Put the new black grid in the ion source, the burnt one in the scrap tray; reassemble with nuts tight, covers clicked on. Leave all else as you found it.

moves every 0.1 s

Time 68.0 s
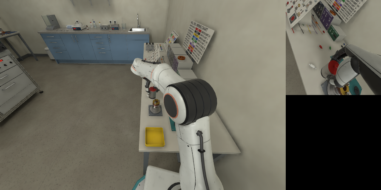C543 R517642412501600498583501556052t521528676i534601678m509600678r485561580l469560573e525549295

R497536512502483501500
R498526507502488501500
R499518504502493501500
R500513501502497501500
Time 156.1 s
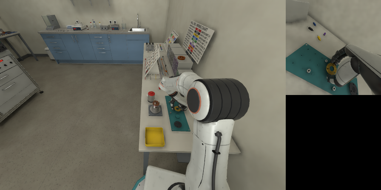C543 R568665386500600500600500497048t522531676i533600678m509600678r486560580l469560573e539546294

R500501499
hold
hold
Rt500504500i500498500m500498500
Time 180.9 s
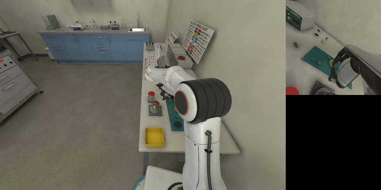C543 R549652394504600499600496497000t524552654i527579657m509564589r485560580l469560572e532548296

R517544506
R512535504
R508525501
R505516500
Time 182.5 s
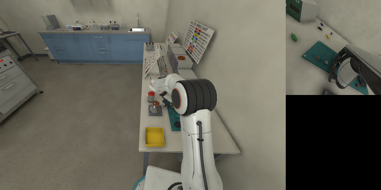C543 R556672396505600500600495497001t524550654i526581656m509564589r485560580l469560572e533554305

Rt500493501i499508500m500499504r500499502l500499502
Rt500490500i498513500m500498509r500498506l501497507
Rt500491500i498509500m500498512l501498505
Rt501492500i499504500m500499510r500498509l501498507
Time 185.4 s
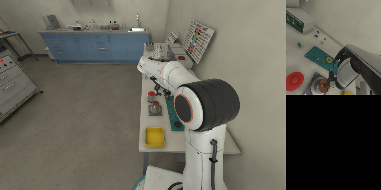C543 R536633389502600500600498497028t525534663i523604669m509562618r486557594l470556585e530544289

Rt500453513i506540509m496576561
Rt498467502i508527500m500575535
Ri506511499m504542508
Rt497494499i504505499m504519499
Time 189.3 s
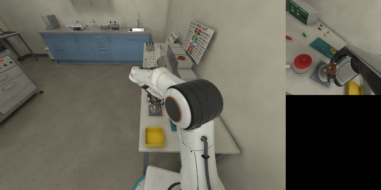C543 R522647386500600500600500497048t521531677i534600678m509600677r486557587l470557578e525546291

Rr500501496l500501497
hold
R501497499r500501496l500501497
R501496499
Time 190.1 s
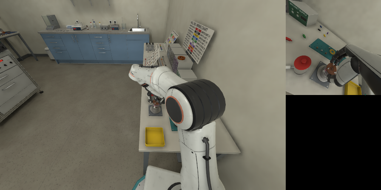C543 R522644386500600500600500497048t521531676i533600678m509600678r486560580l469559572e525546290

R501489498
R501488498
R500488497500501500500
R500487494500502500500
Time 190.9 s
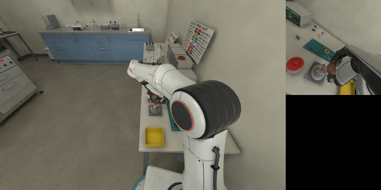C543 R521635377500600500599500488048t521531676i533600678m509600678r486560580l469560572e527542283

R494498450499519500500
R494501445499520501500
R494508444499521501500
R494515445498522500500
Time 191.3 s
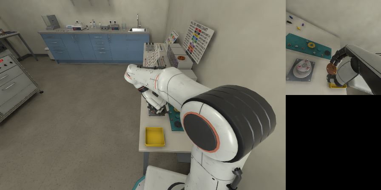C543 R518636354500600502591501459048t521531676i533600678m509600678r486560579l469560572e529538274

R494524449498521500500
R495531455498519501500
R497534465498516501500
R498531475498513501500
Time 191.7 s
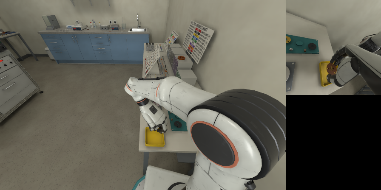C543 R516649335501600502576501435048t521531676i533600678m509600678r486560579l469560572e530537270

R498524483498510501500
R500516489499506501500
R501508494499503501500
hold
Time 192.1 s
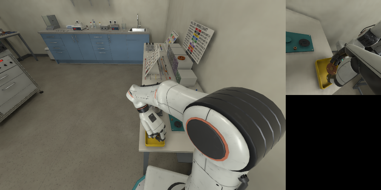C543 R515657330500600500569500427048t521531676i533600678m509600678r486560579l469560572e529538272

hold
hold
hold
R501500499
R501502498
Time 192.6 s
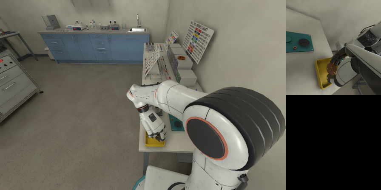C543 R515657330500600500569500427048t521531676i533600678m509600678r486560579l469560572e529538272

R501503497
R501503497
R501503498
R501504499
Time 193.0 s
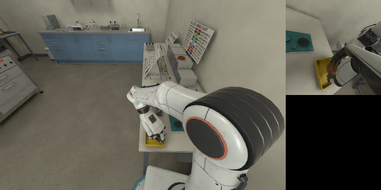C543 R515658329500600500569500427048t521531676i533600678m509600678r486560579l469560572e529538273

R501505499
R501505499
R501505499
R501505500
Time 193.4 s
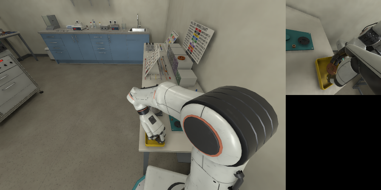C543 R515661329500600500569500427048t521531676i533600678m509600678r486560579l469560572e528538274

R501504500
R501504499
R501505499
R501505499
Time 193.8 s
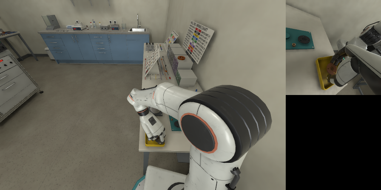C543 R515663329500600500569500427048t521531676i533600678m509600678r486560579l469560572e528539275

R501504499
R501505500
R501505500
R501505499
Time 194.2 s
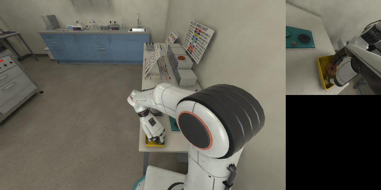C543 R515666329500600500569500427048t521531676i533600678m509600678r486560579l469560572e527539276

R501503499
R501499500
hold
hold
hold
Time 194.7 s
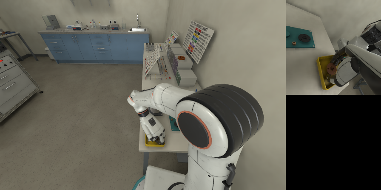C543 R515666329500600500569500427048t521531677i533600678m509600678r486560579l469560572e527539276

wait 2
Rt501504500i500498500m500498500
R501499499t500499500i500499500m500499500
Ri500501500m500501500
Rt500499500i500502500m500502500
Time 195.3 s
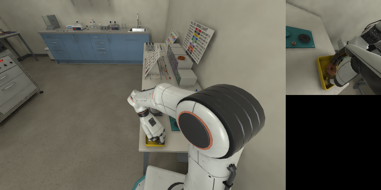C543 R515666329500600500569500427050t521529677i534601678m509600678r486560579l469560572e527539276

Rt500499500i500503500m500503500
Rt500497500i500503500m500503500
Ri500503500m500504500
hold
Rm500503500
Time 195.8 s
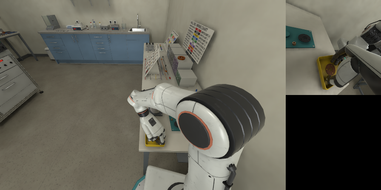C543 R515666329500600500569500427057t521526677i534605678m509605678r486560579l469560572e527539276

Rm500502500
Rm500502500r501500500l499500500
hold
R501496499
R501490499
R501484499r499500500l501500500
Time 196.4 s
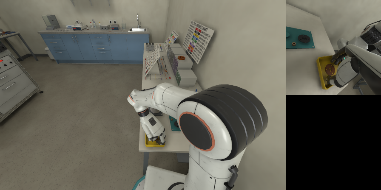C543 R515664329500600500569500427058t521526677i534605678m509606678r487560580l468559572e528539275

R501481499i500501500r499500505l501500502
R503483501500499500500r499498505l501498504
R508488503500498500500t500501500r500498510l502497508
R514493505500496500500l501498505
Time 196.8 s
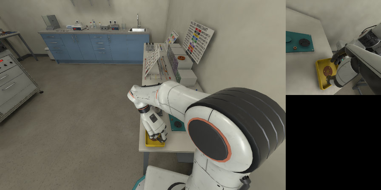C543 R517657330499600500570501429059t521526677i534606678m509606678r486558586l469557576e530537271

R521496508500492499500r500500505l501498507
R529498513500486499500r500500503l501499505
R536499517500479499500r500500503l501499504
R542499520501475499500
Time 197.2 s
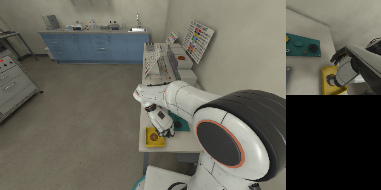C543 R528656335499600499583500445058t521527677i534606678m509606678r486558592l470555584e533536269

R548499521501474499500r500499502l500500501
R547499521501473499500
R542500519501473498500
R537503517502476498500
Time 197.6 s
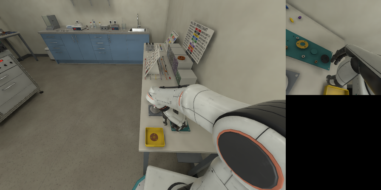C543 R548656344498600499598501482058t521527677i534606678m509606678r486557594l469555585e538535262

R534506516502483498500
R529508513501488498500
R520510509501491498500
R511508505502495499500
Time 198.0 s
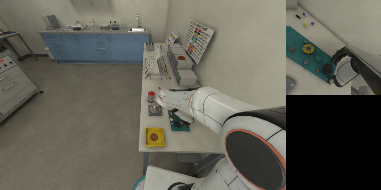C543 R560660350499600499600501503058t521527677i534606678m509606678r486557594l469555585e539535261

R504503501502498499500
hold
hold
R500500500
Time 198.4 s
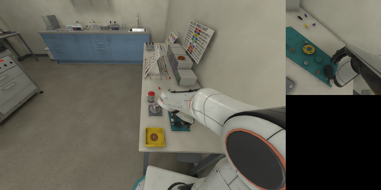C543 R561661350500600500600500505058t521527677i534606678m509606678r486557594l469555585e540535261

hold
hold
hold
R500505500
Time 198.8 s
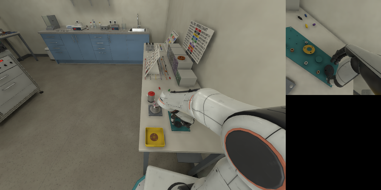C543 R561661351500600500600500505058t521527677i534606678m509606678r486557594l469555585e539535261

R499511501
R499512501
R500509500
R500505499
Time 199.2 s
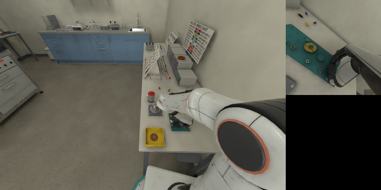C543 R560666351500600500600500505058t521527677i534606678m509606678r486557594l469555585e539535265

R500503499
Rt501500500
hold
Rm500499500
hold
Rt501503500i500496499m500497500
Rt501505500i500494500m500495500
R501503499
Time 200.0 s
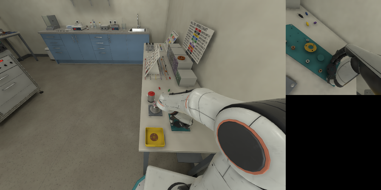C543 R560666351500600501600500505055t521528677i534603678m509604678r486557594l469555585e539535265

Ri500496500m500496500
Rt500505500i500495500m500496500
Ri500494500m500496500
Rt500501500i500499500m500501500
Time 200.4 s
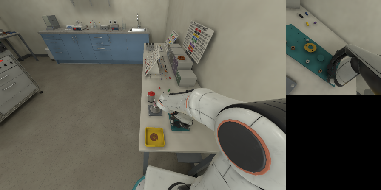C543 R560666351500600501600500505049t521529677i534599679m509600678r486557594l469555585e539535265

Rt501505499i500499499m500499500r500500498l501500499
Rt501506499i500499499r500500496l501501496
Rt501507499i499497500m500497500r500500496
Ri499497500r500500496l501501496
Rr500500496l500501497
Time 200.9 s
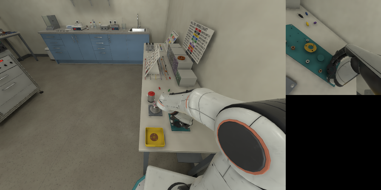C543 R560666351500600501600500505048t521530677i534599678m509600678r486557590l470556580e539535265

hold
Rr500501497l500501497
R500501499
R500498499r499501498
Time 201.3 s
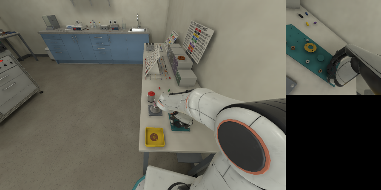C543 R560666351500600500600500505048t521530677i533599678m509600678r486558586l470558577e539535265

R500491499m500498499r499502498
R500482500
R498471501500501500500
R496463503
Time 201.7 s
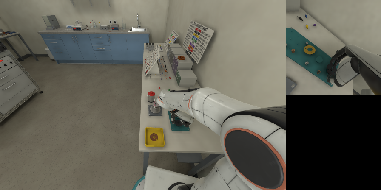C543 R560658351500600500600500505048t521530677i533599678m509600678r486559584l469558576e539534260

R493455506500502500500
R490452508499502500500
R483460515499502501500
R475470523499502501500
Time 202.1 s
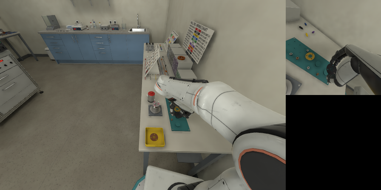C543 R555639356500600501600500502048t521530677i533599678m509600678r486559584l469558576e540534256

R466485531499502500500
R459495537500502500500
R455500540500502500500
R455500540500502501500
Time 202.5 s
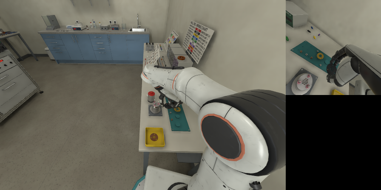C543 R538635371501600500600499498048t521530677i533599678m509600678r486559584l469558576e534537273

R461502535500502501500
R467504530
R477508520501501502500
R487510512
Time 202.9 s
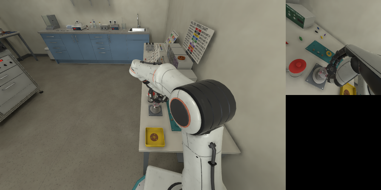C543 R523637384501600499600499495048t521530677i533599678m509600678r486559584l469558576e526544288

R495507505
hold
hold
hold
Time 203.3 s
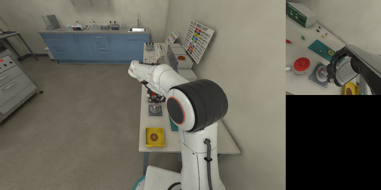C543 R522639385500600500600500495048t521530677i533599678m509600678r486559584l469558576e525545289

Rt499506499i500497499
hold
hold
R503500500
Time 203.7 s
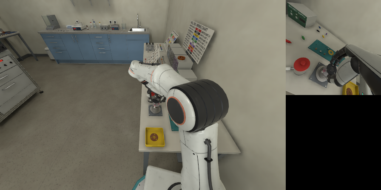C543 R522639385500600500600500495048t520531677i534599678m509600678r486559584l469558576e525545289

R504502501500499500500
hold
R501501499
R501501499t502505500
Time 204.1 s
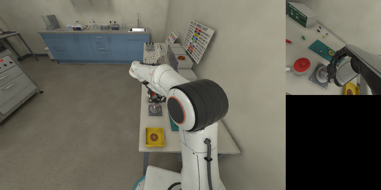C543 R523640386500600500600500496048t520531677i534599678m509600678r486559584l469558576e526545289

R501501499
R501501499
R500501499
R500503499
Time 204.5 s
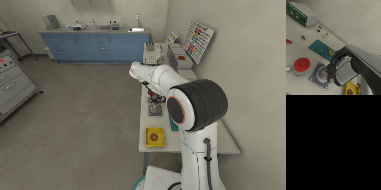C543 R523641386500600500600500496048t521530677i534599678m509600677r486559584l469558576e525545290

R501504499
R501504499
R501504499
R500504499
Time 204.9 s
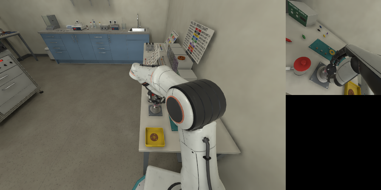C543 R523643386500600500600500496048t521530677i534599678m509600677r486559584l469558576e525546290

R501505499
R501499499
hold
Rt500506499
